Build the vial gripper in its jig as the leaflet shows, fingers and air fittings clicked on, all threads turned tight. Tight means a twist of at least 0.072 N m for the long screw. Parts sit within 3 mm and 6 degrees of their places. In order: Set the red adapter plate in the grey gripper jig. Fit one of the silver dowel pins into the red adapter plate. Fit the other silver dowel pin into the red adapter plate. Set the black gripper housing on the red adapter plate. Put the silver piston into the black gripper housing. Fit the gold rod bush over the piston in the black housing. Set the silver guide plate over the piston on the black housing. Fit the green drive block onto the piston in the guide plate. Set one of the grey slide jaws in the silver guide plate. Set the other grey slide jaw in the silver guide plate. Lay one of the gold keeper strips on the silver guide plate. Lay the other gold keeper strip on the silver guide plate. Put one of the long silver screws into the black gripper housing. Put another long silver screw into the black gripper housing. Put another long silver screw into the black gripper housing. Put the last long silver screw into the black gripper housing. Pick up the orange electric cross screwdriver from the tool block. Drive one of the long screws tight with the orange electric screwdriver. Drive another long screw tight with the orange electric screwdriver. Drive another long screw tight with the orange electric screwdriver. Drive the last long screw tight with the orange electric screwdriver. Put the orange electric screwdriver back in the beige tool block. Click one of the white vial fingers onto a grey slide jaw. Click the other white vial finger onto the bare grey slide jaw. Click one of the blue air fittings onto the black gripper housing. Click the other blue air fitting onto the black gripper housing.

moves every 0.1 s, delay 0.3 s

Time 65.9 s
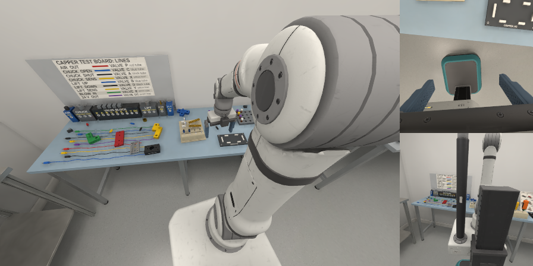C547 R525622361500600500596500529110e529519279 E483547

hold
B501500503
B502500512
B505500526
R499500500 B507500542
B510501559
B511501573
B514501587
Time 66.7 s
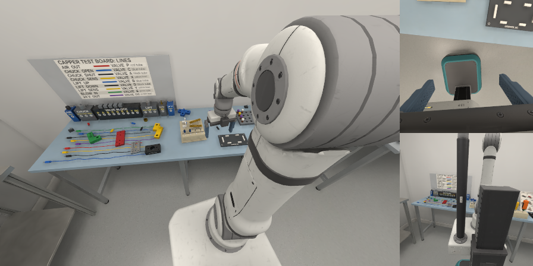C547 R525622361500600501596500529110e529519279 E483547

R499500500 B515502597
B516502607
R499500500 B517503614
R499500500500499500500 B518505615
